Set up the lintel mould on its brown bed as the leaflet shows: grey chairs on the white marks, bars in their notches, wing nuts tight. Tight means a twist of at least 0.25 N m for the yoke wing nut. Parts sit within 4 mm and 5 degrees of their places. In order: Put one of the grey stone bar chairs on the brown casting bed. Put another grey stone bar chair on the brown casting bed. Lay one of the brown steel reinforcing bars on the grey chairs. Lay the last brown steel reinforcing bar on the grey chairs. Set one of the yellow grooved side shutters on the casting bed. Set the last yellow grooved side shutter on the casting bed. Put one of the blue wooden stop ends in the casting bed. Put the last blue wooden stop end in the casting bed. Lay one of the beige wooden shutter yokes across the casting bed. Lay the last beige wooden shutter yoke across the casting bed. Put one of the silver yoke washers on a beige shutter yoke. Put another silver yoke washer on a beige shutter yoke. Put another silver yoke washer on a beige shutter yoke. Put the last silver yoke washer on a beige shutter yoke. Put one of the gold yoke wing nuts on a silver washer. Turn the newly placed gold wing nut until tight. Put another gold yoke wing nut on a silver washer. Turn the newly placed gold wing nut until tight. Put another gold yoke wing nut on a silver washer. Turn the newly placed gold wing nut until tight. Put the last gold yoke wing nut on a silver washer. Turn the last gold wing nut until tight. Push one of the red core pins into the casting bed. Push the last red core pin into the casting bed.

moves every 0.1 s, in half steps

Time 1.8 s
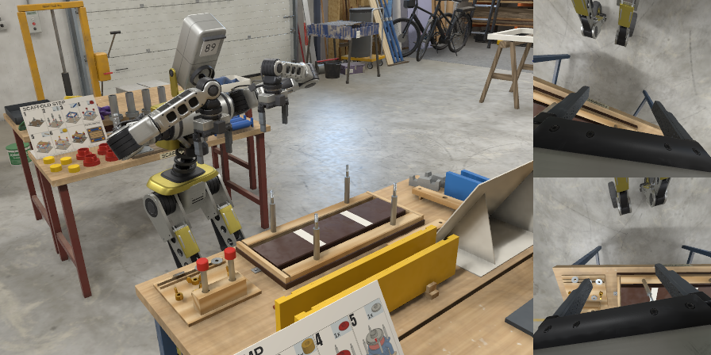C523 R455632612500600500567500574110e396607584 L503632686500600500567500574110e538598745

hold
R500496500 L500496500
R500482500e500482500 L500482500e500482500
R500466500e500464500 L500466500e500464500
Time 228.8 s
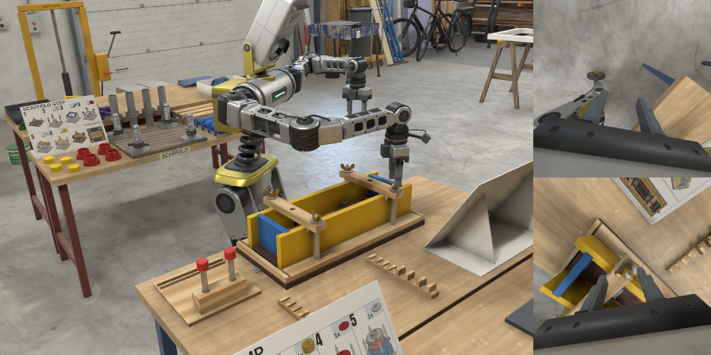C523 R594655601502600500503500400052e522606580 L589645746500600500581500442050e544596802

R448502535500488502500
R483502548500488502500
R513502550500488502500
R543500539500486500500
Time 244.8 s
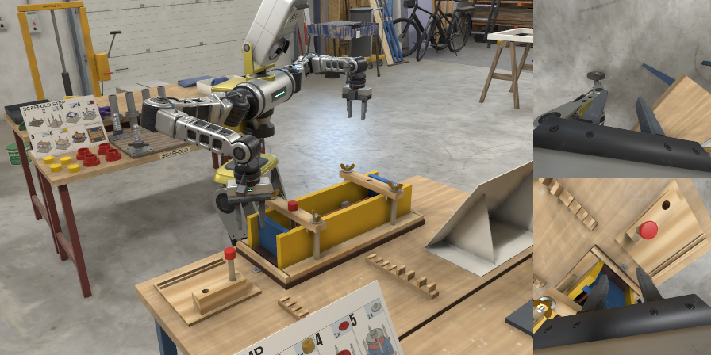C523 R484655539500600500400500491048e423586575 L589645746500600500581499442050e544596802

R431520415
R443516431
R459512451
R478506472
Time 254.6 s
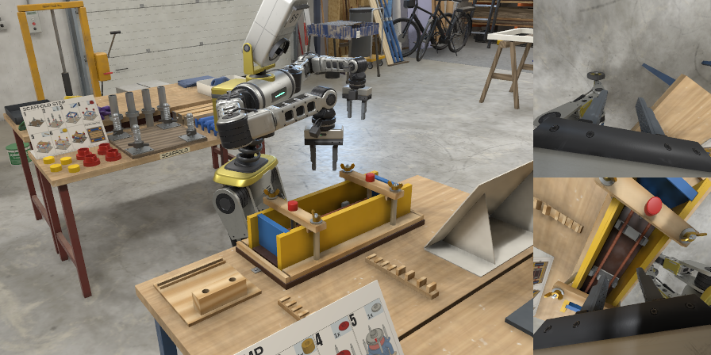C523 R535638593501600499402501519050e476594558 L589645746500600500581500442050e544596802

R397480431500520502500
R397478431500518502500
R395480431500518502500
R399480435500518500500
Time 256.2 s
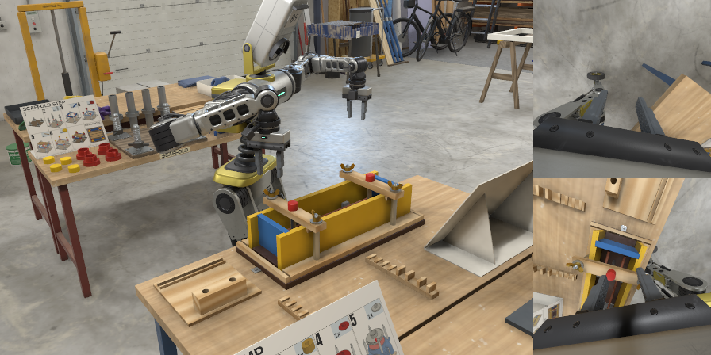C523 R498630568500600500409500542050e429598570 L589645746500600500581500442050e544596802

hold
hold
hold
hold
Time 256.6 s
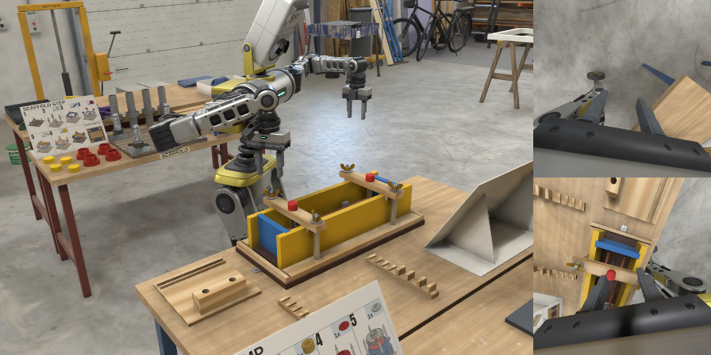C523 R498630568500600500409500542050e429598570 L589645746500600500581500442050e544596802

done
